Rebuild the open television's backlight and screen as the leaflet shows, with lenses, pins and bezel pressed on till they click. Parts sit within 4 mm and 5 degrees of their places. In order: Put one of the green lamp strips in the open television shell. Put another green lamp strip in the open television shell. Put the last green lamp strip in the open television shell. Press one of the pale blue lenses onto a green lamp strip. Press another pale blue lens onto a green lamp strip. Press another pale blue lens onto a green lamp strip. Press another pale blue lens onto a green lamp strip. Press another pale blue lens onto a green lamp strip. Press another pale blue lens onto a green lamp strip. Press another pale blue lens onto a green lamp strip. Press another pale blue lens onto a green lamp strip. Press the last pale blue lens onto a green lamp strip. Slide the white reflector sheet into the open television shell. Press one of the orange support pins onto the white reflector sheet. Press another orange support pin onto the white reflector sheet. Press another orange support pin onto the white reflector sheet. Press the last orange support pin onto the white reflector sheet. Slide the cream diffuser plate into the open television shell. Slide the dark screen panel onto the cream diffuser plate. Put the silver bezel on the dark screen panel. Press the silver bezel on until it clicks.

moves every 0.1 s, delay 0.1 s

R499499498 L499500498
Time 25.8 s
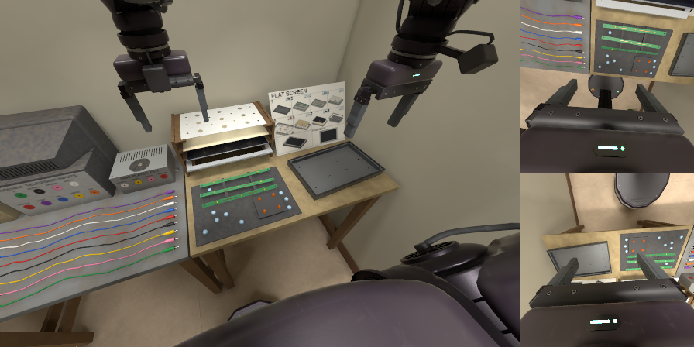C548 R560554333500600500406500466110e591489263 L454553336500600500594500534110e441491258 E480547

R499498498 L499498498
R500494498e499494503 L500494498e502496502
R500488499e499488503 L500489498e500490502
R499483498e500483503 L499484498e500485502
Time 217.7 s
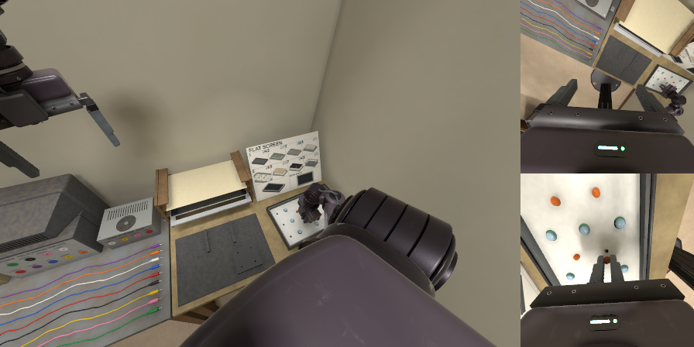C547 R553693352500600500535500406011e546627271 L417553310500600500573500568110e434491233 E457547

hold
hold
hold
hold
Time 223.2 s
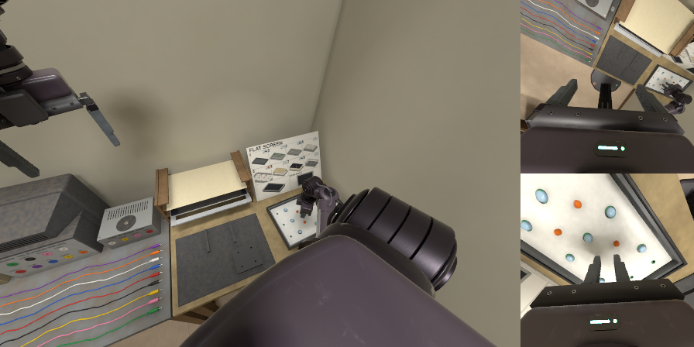C547 R552690359500600500468499405024e541627275 L417553310500600500573500568110e435491233 E457547

R497500504500518500500
R497500505501518500500
R497500505501517499500
R497500505500517499500
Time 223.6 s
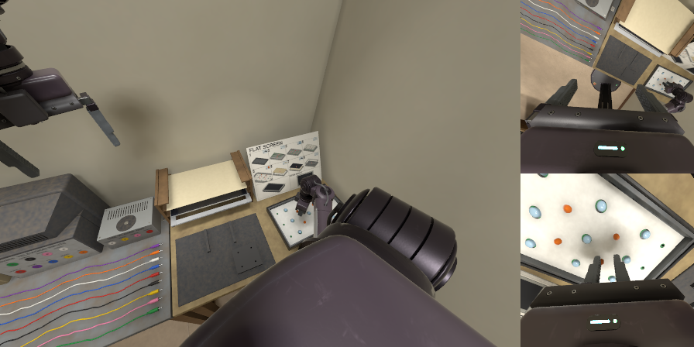C547 R551691362500600500443500418024e541627275 L417553310500600500573500568110e435491233 E457547

R498501505500518500500
R497501505500517500500
R497500505500517500500
R497500505501518500500
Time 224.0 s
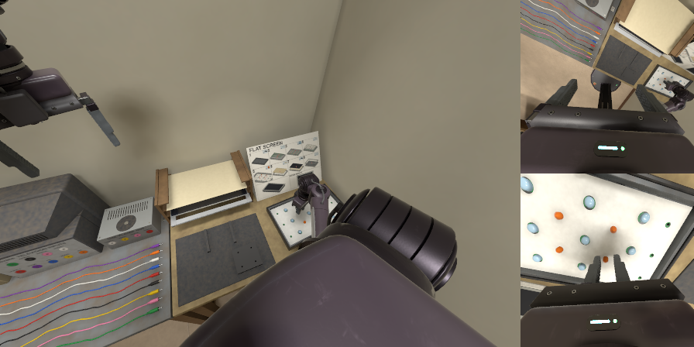C547 R549692365500600499423500436024e541627277 L417553310500600500573500568110e435491233 E457547

R497500505501518500500
R497500504500516500500
R498500502500509500500
hold
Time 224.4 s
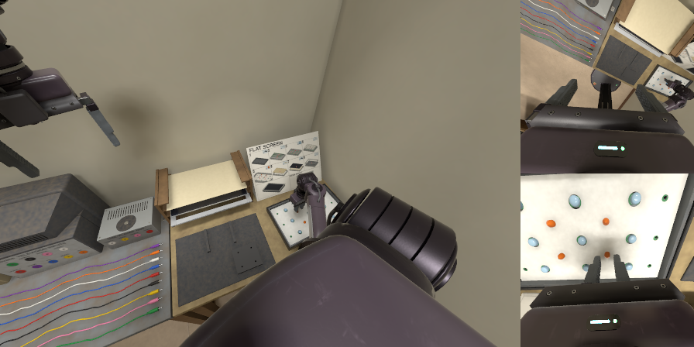C547 R548692367500600500410500457024e541627278 L417553310500600500573500568110e435491233 E457547

hold
hold
hold
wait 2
R500503499
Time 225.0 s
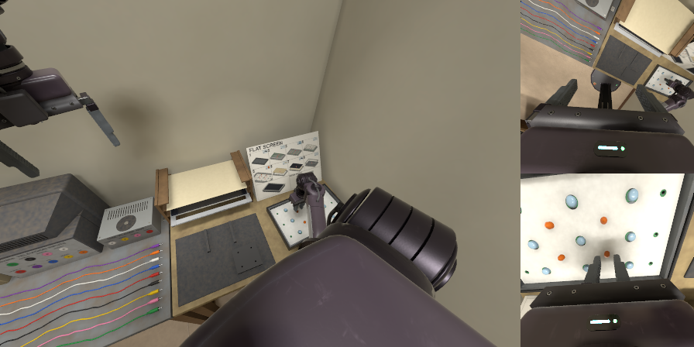C547 R548692367500600500410500457024e541627278 L417553310500600500573500568110e435491233 E457547

R500508499
R501510499500501500500
R501509498
R501509498
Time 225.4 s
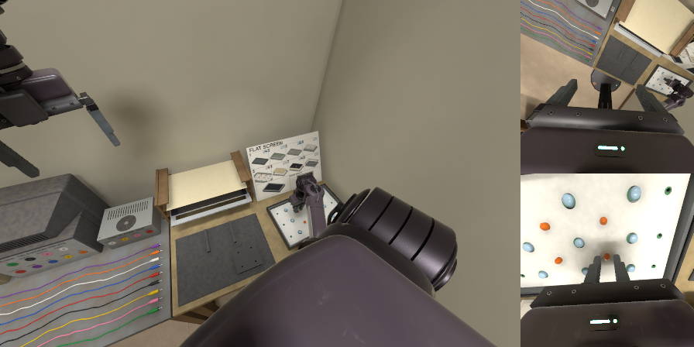C547 R548696367500600500409500458024e542627279 L417553310500600500573500568110e435491233 E457547

R500509498
R500504499
hold
R500499499
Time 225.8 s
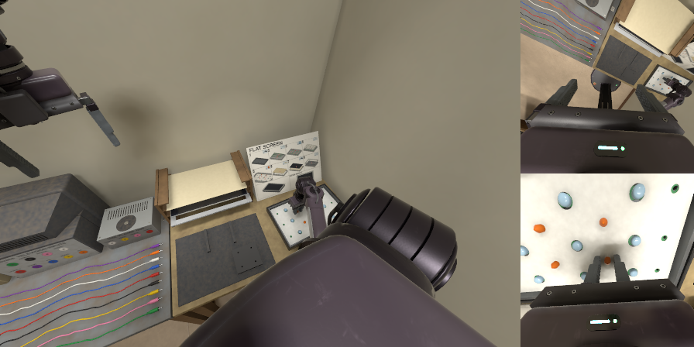C547 R548699367500600500409500458024e543627279 L417553310500600500573500568110e435491233 E457547

R500499499501500500476
hold
hold
hold
hold
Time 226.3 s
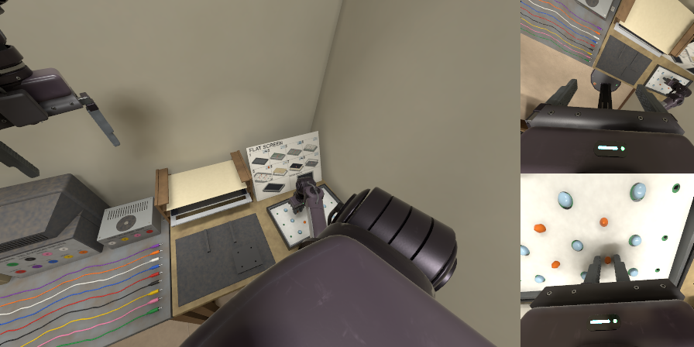C547 R548699367500600500409500458013e543627279 L417553310500600500573500568110e435491233 E457547

hold
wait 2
R500500499
R500503499500500500500
R500505499
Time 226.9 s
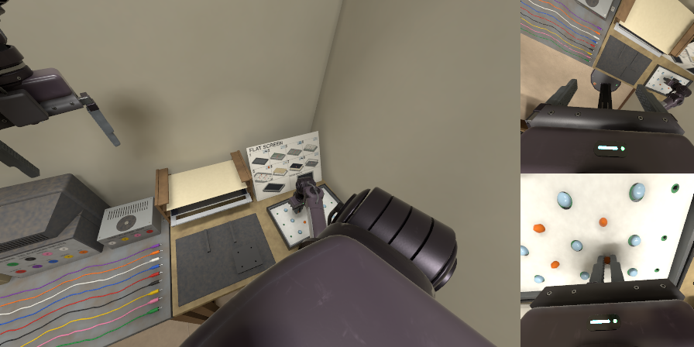C547 R548699368500600500409500458011e543627280 L417553310500600500573500568110e435491234 E457547

R500508498
R500509498
hold
hold
